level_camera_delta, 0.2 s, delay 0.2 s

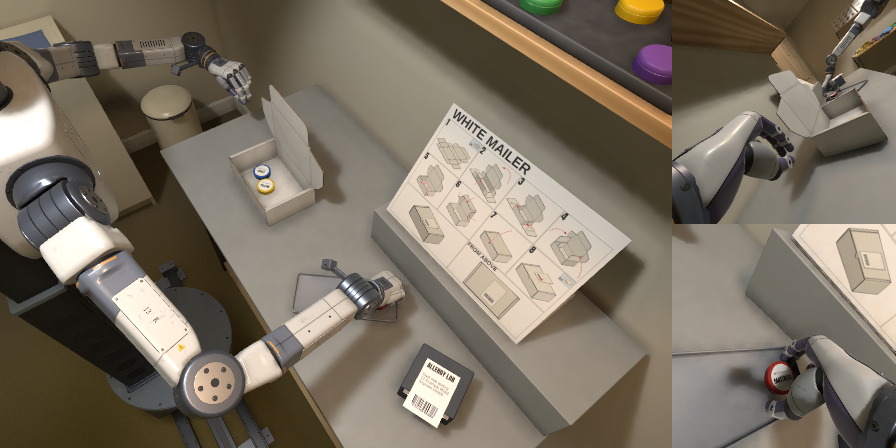R 107 979 449, 0 100 0, 72 0 70, 64, tips 15 7 124, 24 86 125, 6 86 125, -10 40 66, -21 39 60. L -279 863 1052, 51 77 -39, -61 64 47, 3, tips 15 -38 124, 23 -56 125, 7 -56 125, -10 -40 66, -22 -39 59. Base. Camera 997, 0 82 57, 100 0 0

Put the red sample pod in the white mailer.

R500503500500500500491t500505500i500495500m500495500l500500500 L500500500500500500501t500500499i500500500m500500499r500500500l501500500 B500500500
